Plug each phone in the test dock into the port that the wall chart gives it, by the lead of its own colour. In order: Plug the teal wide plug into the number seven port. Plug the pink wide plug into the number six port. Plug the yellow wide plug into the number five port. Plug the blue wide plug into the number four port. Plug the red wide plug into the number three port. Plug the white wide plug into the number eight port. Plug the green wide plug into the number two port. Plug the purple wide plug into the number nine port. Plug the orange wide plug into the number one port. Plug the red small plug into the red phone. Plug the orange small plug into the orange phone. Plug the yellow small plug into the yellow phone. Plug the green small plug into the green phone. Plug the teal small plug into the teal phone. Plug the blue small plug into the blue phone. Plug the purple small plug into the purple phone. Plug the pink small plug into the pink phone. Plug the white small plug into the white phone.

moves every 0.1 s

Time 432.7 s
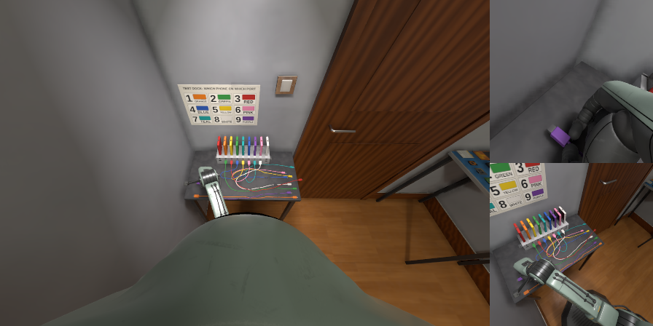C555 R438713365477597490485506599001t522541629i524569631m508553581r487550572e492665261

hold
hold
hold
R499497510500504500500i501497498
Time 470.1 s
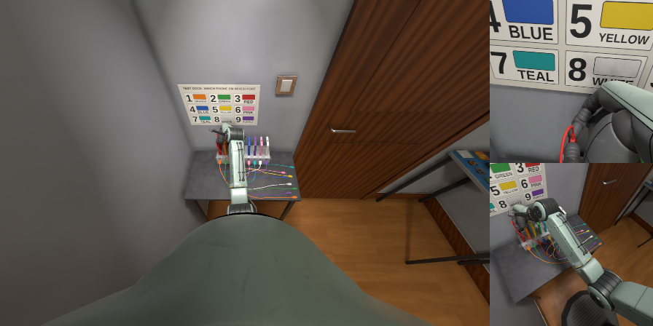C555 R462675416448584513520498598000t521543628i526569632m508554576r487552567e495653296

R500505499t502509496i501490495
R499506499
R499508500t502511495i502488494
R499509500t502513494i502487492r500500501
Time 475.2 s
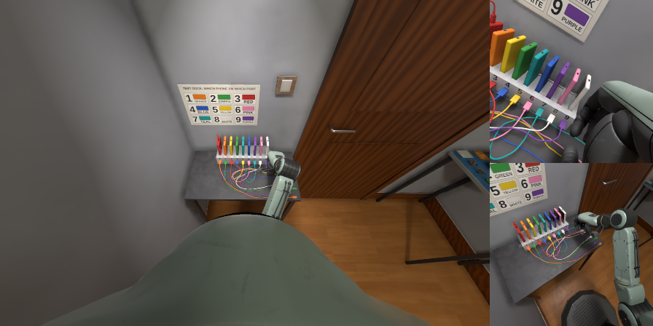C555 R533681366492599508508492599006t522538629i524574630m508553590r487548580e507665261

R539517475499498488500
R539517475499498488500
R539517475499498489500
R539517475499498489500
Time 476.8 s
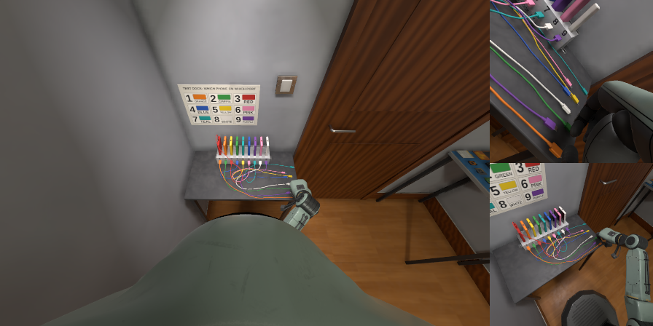C555 R569709342523597507499493600006t522538629i524574630m508553590r487548580e502667248

R502507501498501514500
R502508501498501516500
R502508500499500516500
R501508500499500515500
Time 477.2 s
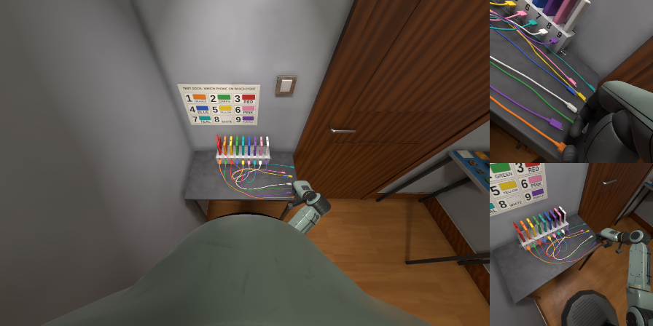C555 R569713342500600505501495600006t522538629i524574630m508553590r487548580e509666253

R500509500499500512500
R501510500499500509500
R501511500499500505500
R500510500
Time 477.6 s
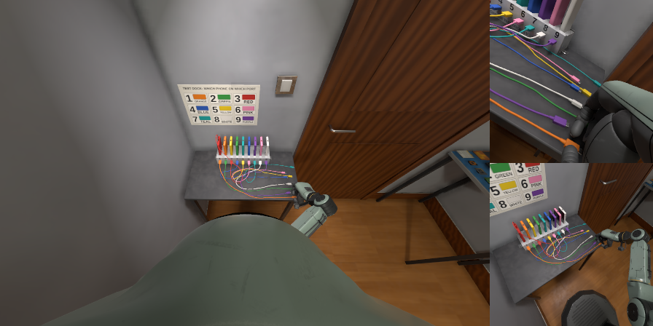C555 R569717342486599504501496600006t522538629i524574630m508553590r487548580e514665257

R499506500
hold
Rt500502501i500497500
R500503500t500504501i500495500
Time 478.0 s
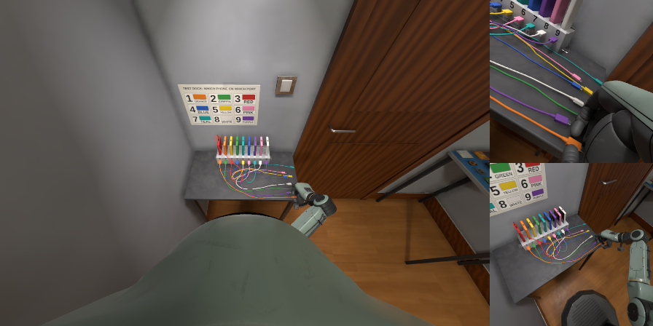C555 R569718343486599504501497600005t522539628i524573630m508553590r487548580e514665257

hold
Ri501495500
Rt500499500i500499499
Rt500501499i500498498m500500497r500500498
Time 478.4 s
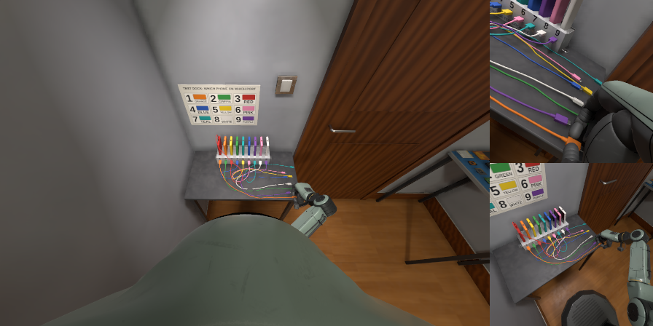C555 R569718343486599504501497600000t522541628i524569631m508553590r487548580e514665257

Ri500498498m500499496r500500496
Rt500502500i500497499
Rm500500496r500500496
Rm500500496r500500497
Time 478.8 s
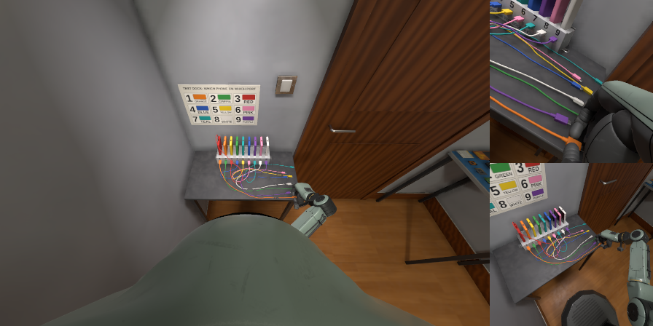C555 R569718343486599504501497600000t522541627i524569630m508552586r487548575e514665257

Rm500500496r500500497
Rt500503500m500500496r500501497
Rm500500496r500501497
R499499500
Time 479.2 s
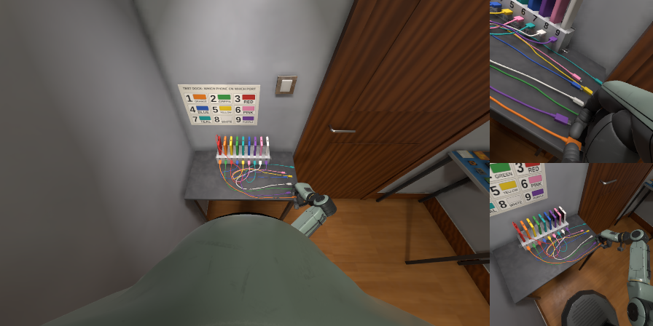C555 R569718343486599504501497600000t522541627i524569630m508552580r487549571e514665257

R499493500m500501498r500501498
R502489504500500501500
R505490511499500502500
R508494519498500503500
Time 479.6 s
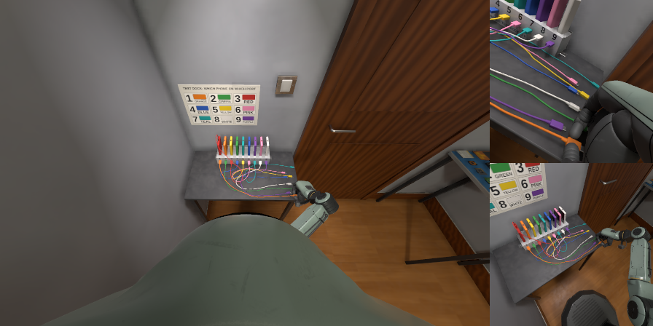C555 R570714345485599503501497600000t522542628i524569630m508553578r487550569e516664259

R510498525498500504500
R511500528497500504500
R512501528497500504500
R512501528498500504500
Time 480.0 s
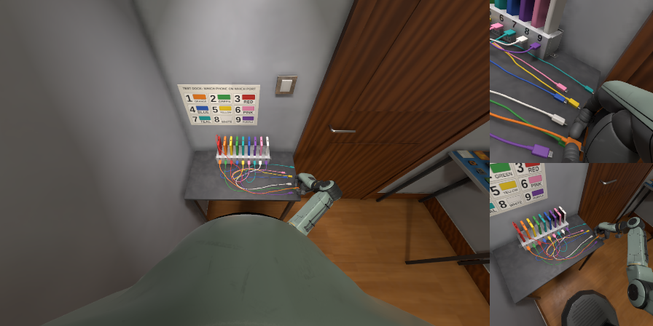C555 R574714356478598498501502600000t522542628i524569630m508553578r487550569e527660269

R511500528498500504500
R512500528497500504500
R512501528497500504500
R511501527498500503500
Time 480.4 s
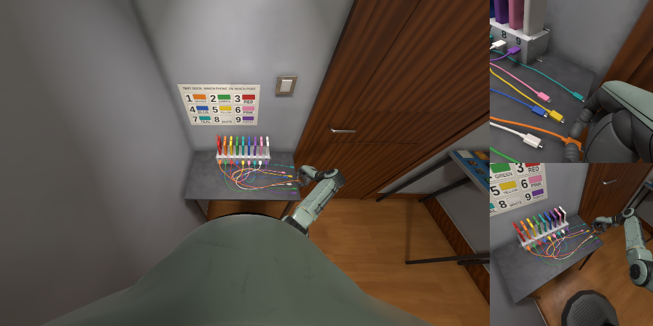C555 R579715368471596494500507600000t522542628i524569630m508553578r487550569e539651282

R511500526498500503500t501503499i500496499r500501500
R510501523498500503500
R509503520499501502500
R506506515499501501500
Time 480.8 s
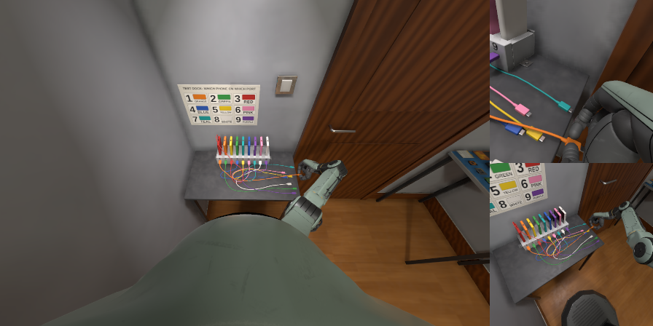C555 R583716378466594490500510599000t522542628i524568631m508553578r487551569e549638295

R503509508500500500500t501504498i501496498
R501510502t500503499i500497499
R501507500t500501500i500499500
R501502500t500499500i500501500
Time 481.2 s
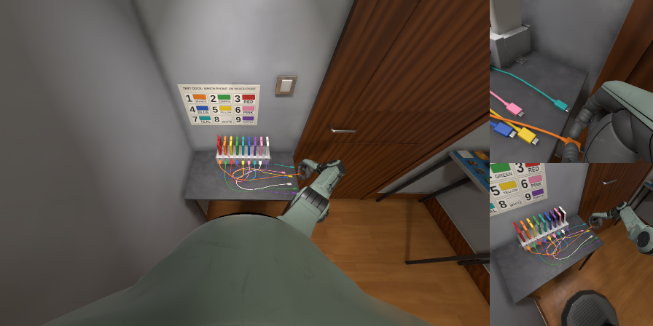C555 R584719381466593490500510599000t522541628i524568631m508553578r487551569e553632299

hold
Rt500499500i500501500
Rt500497500i500504500m500500502r500499502
Rt500496500i499506499m500499506r500498506
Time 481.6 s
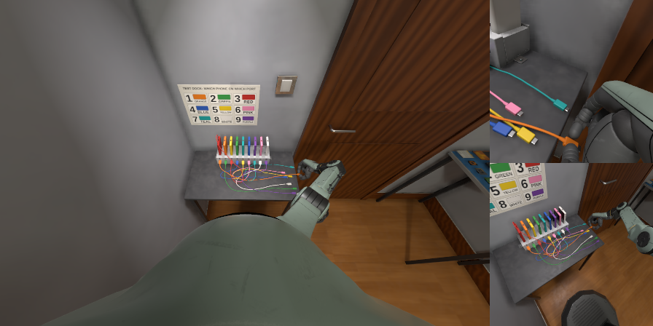C555 R584720381466594490500510599003t522540628i524570631m508553578r487551570e553632299

Rt500498500m500499508r500499506
Rm500500507r500499506
Rm500500505r500499505
hold
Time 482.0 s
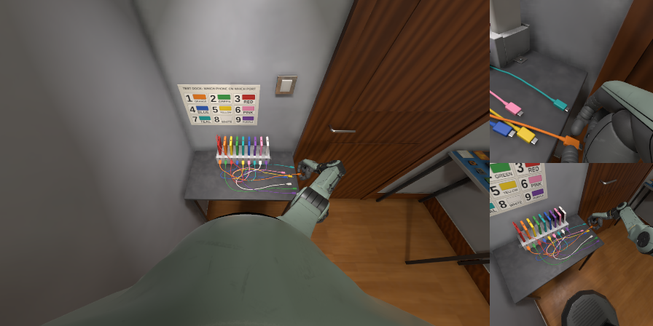C555 R584720381466594490500510599007t522538628i524575630m508552587r487549577e553632299

Rm500500502
Rr500500501
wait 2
R499500500501500495500
R499500500502499490500
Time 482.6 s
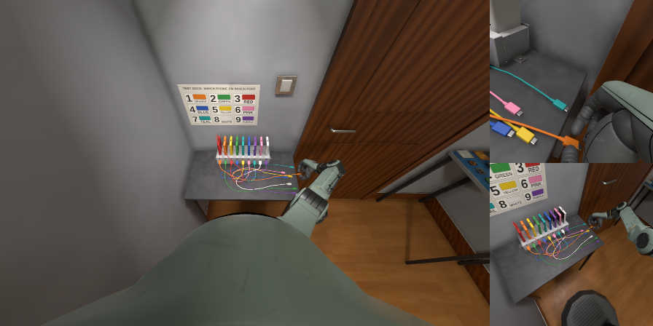C555 R584720381469595491500510600007t522538628i524575630m508552589r487548580e550635297

R498500499502499488500
R498499500502499486500
R498500500503499484500
R498500500503498483500
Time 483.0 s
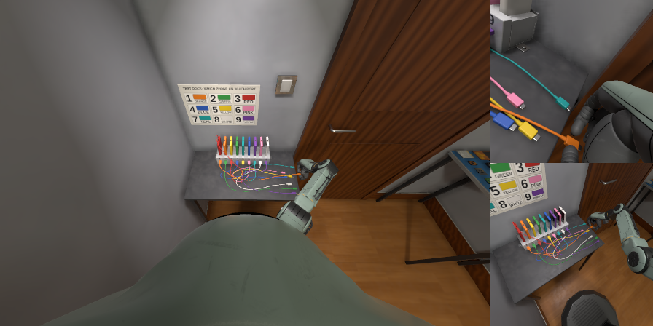C555 R585720381490599494501506600007t522538628i524575630m508552589r487548580e539646290

R497500499503498482500
R498500500503499482500
R498500500503499483500
R498500500503498483500
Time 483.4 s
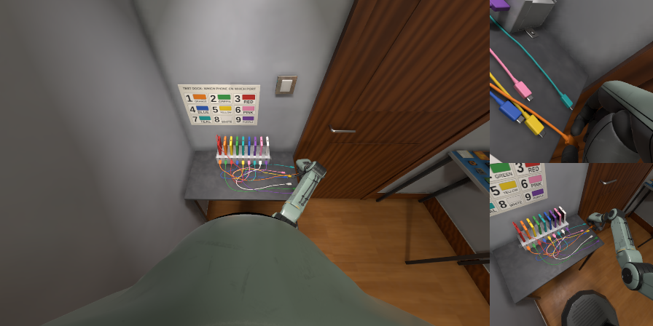C555 R585719381517599498499502600007t522538628i524575630m508552589r487548580e529654283

R498501500503498482500
R498501500503499482500
R498500499503499482500
R498500499503498482500
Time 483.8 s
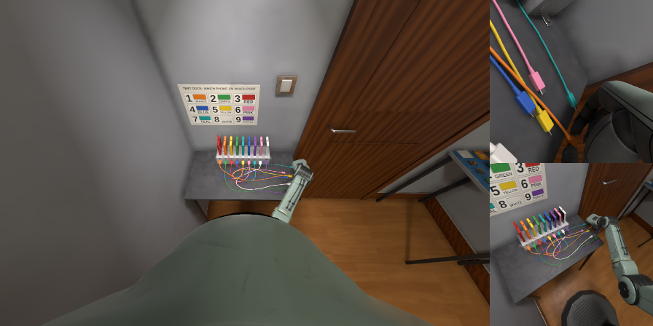C555 R586719381543590503497498600007t522538628i524575630m508552589r487548580e520659277

R498501499503498482500
R498501500503499482500
R498501500503499482500
R498501500504499482500
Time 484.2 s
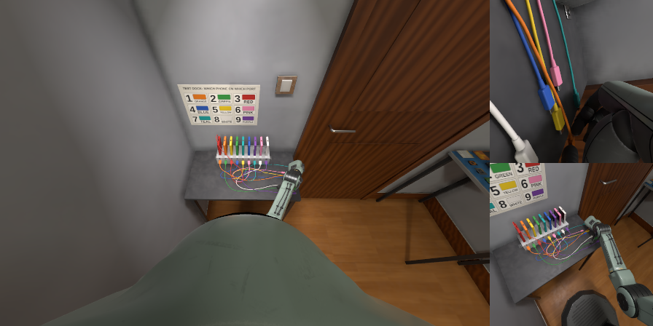C555 R586719381566575508494495600007t522538628i524575630m508552589r487548580e513662272

R498501499503498484500
R498500500502498490500
hold
hold
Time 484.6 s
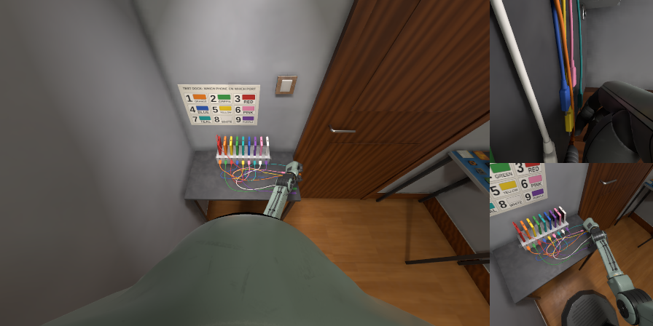C555 R586718381576564511491493599007t522538628i524575630m508552589r487548580e511663269

Rt500501500i500499500
Rt500504500i501496500
hold
Ri501495500
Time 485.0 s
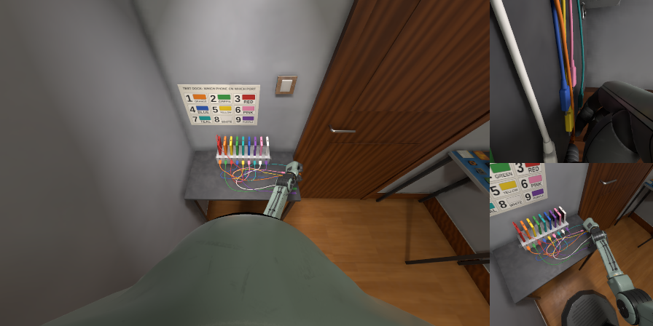C555 R586718381576564511491493599003t522541628i524573630m508552589r487548580e511663269

Rt500502500i500495500
Rt500502500i500495500
Rt500499499i500499499
Rt500502498i500498498m500500497r500500497
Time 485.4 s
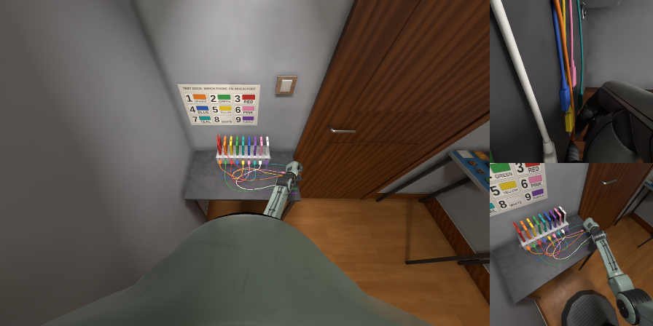C555 R586718381576564511491493599001t522541629i524570631m508552589r487548580e511663269

Rm500500496r500500496
Rt501504499i501496499
Rm500500496r500500497
Rm500500496r500500497
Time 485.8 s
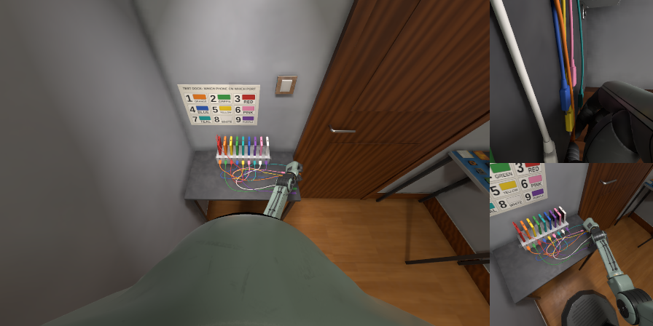C555 R586718381576564511491493599000t523542628i524570631m508552585r487549576e511663269

Rt500503499m500500496r500500497
Rm500500496r500501497
Rm500500497r500501497
hold
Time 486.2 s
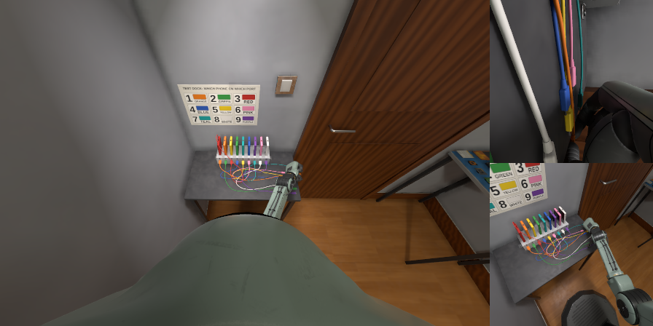C555 R586718381576564511491493599000t522542628i524570631m508553579r487549571e511663269

Rt501506498i501493497m500501499r500501499
Rt501512495i502488493m500501500
R500498500t502517491i503483489m500501499r500501499
R501493500m500500498r500501498
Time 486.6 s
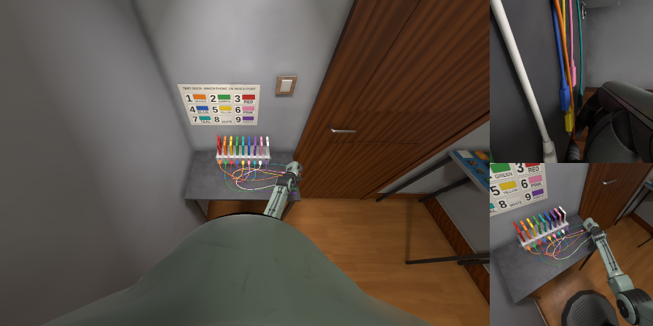C555 R586718381576564511491493599000t522543628i525569631m508553579r487550570e511663269

R501486500t502517491i503482489m500500498
R499479500500500501500r500501498
R497471500500501505500t502514493i500485491m500501499
R494465500499502511500t502510496i500489494m500501498r500501498
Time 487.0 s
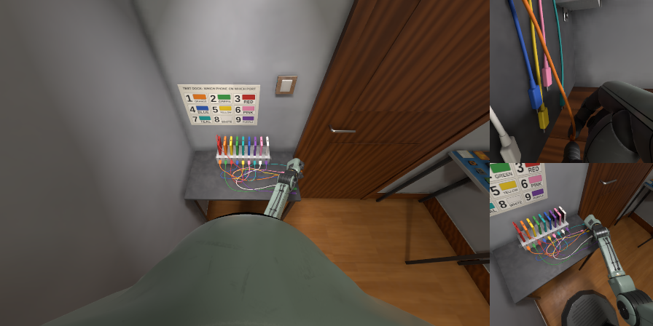C555 R585709381574567511492493599000t522543628i526569631m508554577r487552568e511663268

R491461501499501516500t503509496i501490494
R488458502499501518500t503511495i502488493
R483459502499502519500t503513494i503486492
R477462503499502519500t502515493i502485491m500500501r500500501
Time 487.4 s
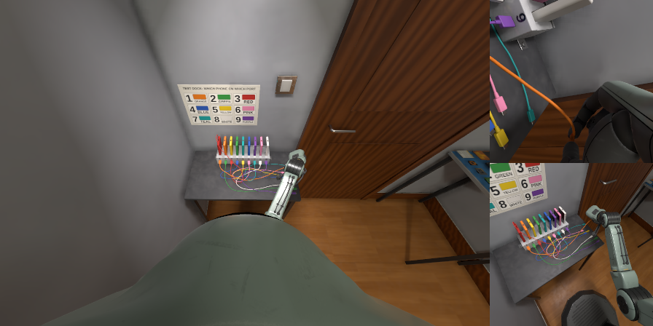C555 R579692381555583509496492600000t523543628i525569631m508554575r487552566e513662272

R469467505499502519500t502517492i502483490
R460473506499502518500t503518490i504483489
R455478507499502516500
R451483508499501515500t503517491i502482489
